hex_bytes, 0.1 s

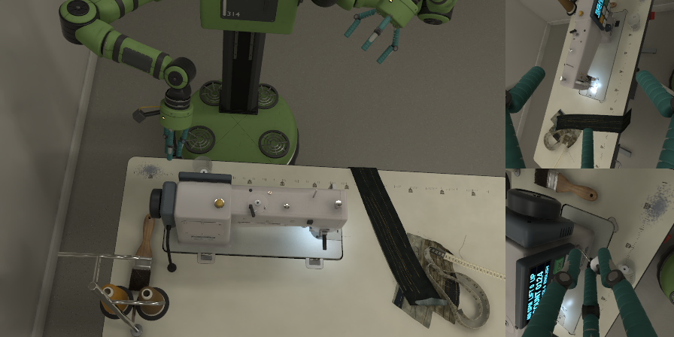R -132 1207 613, -12 86 -49, -73 26 63, 23. L 323 938 762, -56 62 -55, -57 19 80, 102. Camera 1411, 6 90 43, 100 -7 0

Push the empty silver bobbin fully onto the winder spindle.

7F66F1782802807810FFF800800800800800800000
